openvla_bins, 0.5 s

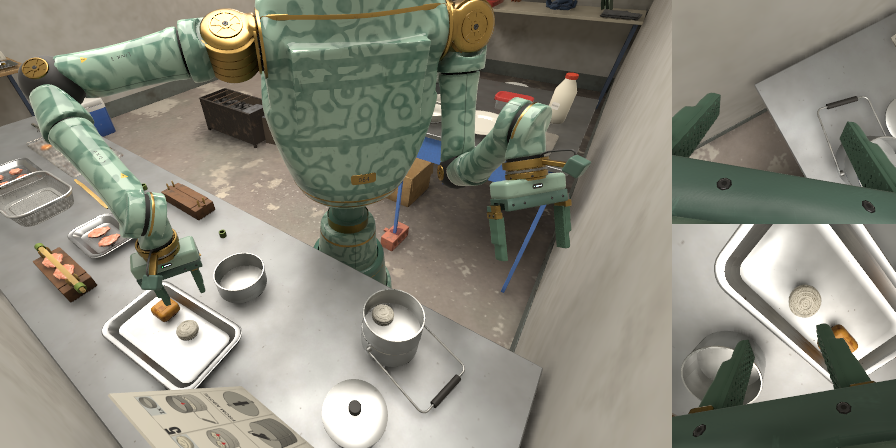R -313 140 706, 3 75 67, -90 31 -31, 58. L 341 40 596, 16 98 12, -97 17 -15, 110. Base. Camera 699, -2 -75 -66

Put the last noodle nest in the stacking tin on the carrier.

108 159 156 128 133 132 134 128 128 128 128 128 128 255 128 128 128
